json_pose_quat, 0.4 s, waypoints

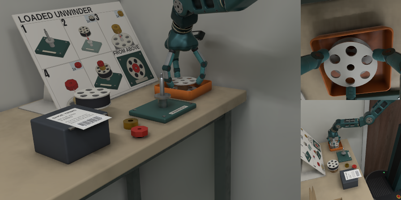R 567 -198 40, 0 0 -100, -80 60 0, 81, tips 0 -48 152, 42 24 152, -43 25 152. Base. Camera -101 746 346, 62 -73 -30, -77 -63 -5
{"arm": {"position": [0.567, -0.198, 0.040], "rotation": [0.000, 0.449, -0.894, 0.001], "gripper": 0.081, "thumb": [0.000, -0.048, 0.152], "index": [0.042, 0.024, 0.152], "middle": [-0.043, 0.025, 0.152]}, "base": [0.000, 0.000, 0.000]}

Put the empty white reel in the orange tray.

{"arm": {"rotation": [0.001, 0.449, -0.894, 0.000], "gripper": 0.096, "thumb": [0.000, -0.056, 0.152], "index": [0.048, 0.028, 0.152], "middle": [-0.049, 0.029, 0.153]}}
